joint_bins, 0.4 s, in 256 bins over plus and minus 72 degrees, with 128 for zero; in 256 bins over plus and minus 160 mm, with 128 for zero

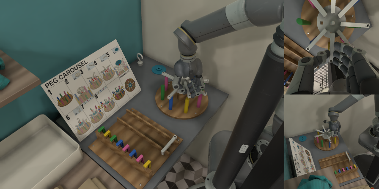R joints -37 8 13 121 -26 64 109, 347 293 146, 3 -10 -99, 32 -94 10, 5, tips 0 -15 175, 30 14 178, 0 14 178, -30 14 177. Torso joints 679. Base. Camera -388 292 847, 68 20 -71, 24 -97 -4

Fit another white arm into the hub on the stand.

126 129 128 128 125 127 132 0 128 128 128 128 128 128 128 128 128 128 128 128 128 128 128 128
